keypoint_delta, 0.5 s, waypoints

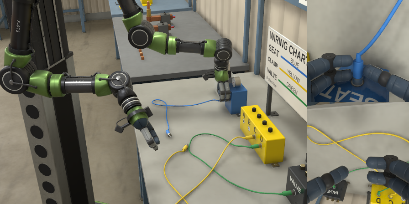R -29 716 1102, 44 88 -17, -10 23 97, 24, tips 0 -21 130, 12 19 130, -12 20 130. L 261 801 1575, 3 94 -35, -8 35 93, 13, tips 0 16 128, 12 -15 130, -12 -14 130. Base. Camera 849, -2 45 89, 100 5 0

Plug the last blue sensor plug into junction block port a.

R501500500t500500500i500500500m500500500 L413459472557499540551502517t500505501i500495500m500493500
